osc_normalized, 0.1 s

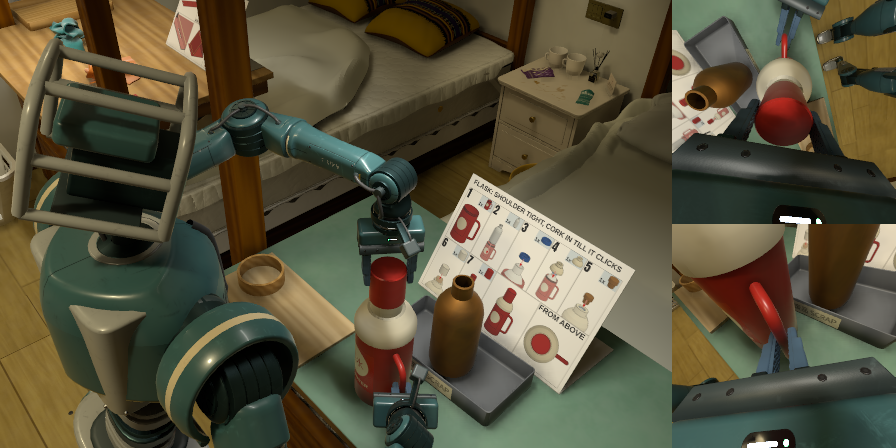R 405 -185 108, 57 64 -51, 75 -67 0, 12. L 439 -97 317, 0 -1 -100, -82 58 -1, 67. Base. Camera -194 -727 1156, 49 60 -63, 77 -63 0

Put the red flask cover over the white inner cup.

[0.000, 0.000, 0.000, 0.000, 0.000, 0.000, 1.00, -0.002, 0.002, -0.011, 0.002, -0.004, -0.086, -0.03, 0.000, 0.000, 0.000]
